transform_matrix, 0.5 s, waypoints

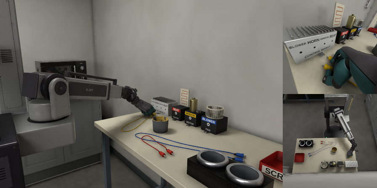R 718 205 856, 44 25 -86, 49 -87 0, 9, tips 17 28 104, 18 68 105, 7 36 87, -8 31 78, -18 32 71. Base. Camera -99 -909 1297, 55 81 -21, 83 -56 -1
matrix: 0.751 0.495 0.437 0.718 0.428 -0.869 0.248 0.205 0.503 0.001 -0.865 0.856; gripper: 0.009; thumb: 0.017 0.028 0.104; index: 0.018 0.068 0.105; middle: 0.007 0.036 0.087; ring: -0.008 0.031 0.078; little: -0.018 0.032 0.071
base: 0.000 0.000 0.000

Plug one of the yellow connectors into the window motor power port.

matrix: 0.752 0.495 0.437 0.717 0.428 -0.869 0.248 0.206 0.502 0.000 -0.865 0.843; gripper: 0.010; ring: -0.009 0.031 0.078; little: -0.017 0.032 0.071
